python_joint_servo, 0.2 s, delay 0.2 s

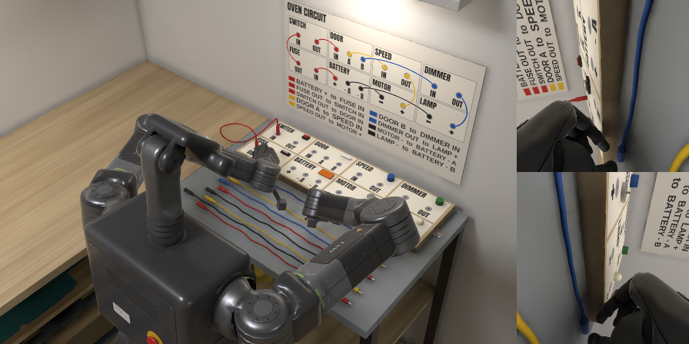R joints 99 9 -123 86 45 -99 66, 569 -168 28, 2 -82 -57, 100 0 3, 5, tips 15 32 125, 16 61 126, 6 44 74, -10 40 66, -21 39 59. L joints 85 37 -102 97 20 -99 48, 568 305 29, 2 82 -57, -100 1 -2, 4, tips 15 -33 124, 15 -61 125, 7 -44 74, -10 -40 66, -21 -39 59. Torso joints 225. Base. Camera -402 -664 1186, 54 53 -65, 67 -74 -5
right.servo_j([1.734, 0.165, -2.140, 1.498, 0.781, -1.725, 1.156])
right.gripper.move(0.005)
right.move_thumb(0.015, 0.032, 0.125)
right.move_index(0.016, 0.061, 0.126)
right.move_middle(0.006, 0.044, 0.074)
right.move_ring(-0.010, 0.040, 0.066)
right.move_little(-0.021, 0.039, 0.059)
left.servo_j([1.489, 0.641, -1.781, 1.699, 0.343, -1.728, 0.841])
left.gripper.move(0.004)
left.move_thumb(0.015, -0.033, 0.124)
left.move_index(0.015, -0.061, 0.125)
left.move_middle(0.007, -0.044, 0.074)
left.move_ring(-0.010, -0.040, 0.066)
left.move_little(-0.021, -0.039, 0.059)
torso.move(0.225)
base.move(0.000, 0.000, 0.000)

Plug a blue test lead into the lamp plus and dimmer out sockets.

right.servo_j([1.700, 0.158, -2.148, 1.489, 0.763, -1.725, 1.177])
right.move_ring(-0.010, 0.040, 0.065)
left.servo_j([1.457, 0.635, -1.788, 1.687, 0.324, -1.726, 0.866])
left.move_thumb(0.015, -0.032, 0.124)
left.move_index(0.016, -0.061, 0.125)
left.move_ring(-0.010, -0.040, 0.065)
